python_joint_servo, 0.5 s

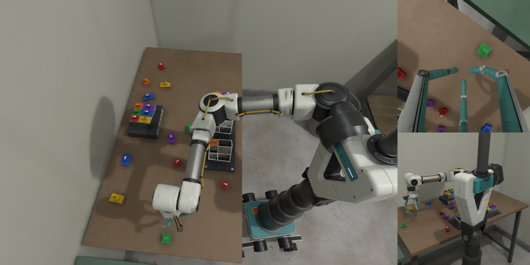R joints 74 18 -85 93 75 -91 85, 578 16 969, -1 0 -100, 98 -19 -1, 32, tips 0 -23 199, 19 11 199, -20 11 200. Torso joints 473. Base. Camera 503 196 1946, -6 -50 -86, -99 12 0
arm.servo_j([1.300, 0.320, -1.480, 1.620, 1.315, -1.596, 1.475])
arm.gripper.move(0.032)
arm.move_thumb(0.000, -0.023, 0.199)
arm.move_index(0.019, 0.011, 0.199)
arm.move_middle(-0.020, 0.011, 0.200)
torso.move(0.473)
base.move(0.000, 0.000, 0.000)

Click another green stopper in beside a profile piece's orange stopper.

arm.servo_j([1.270, 0.058, -1.511, 1.212, 1.265, -1.501, 1.331])
arm.move_index(0.019, 0.012, 0.199)
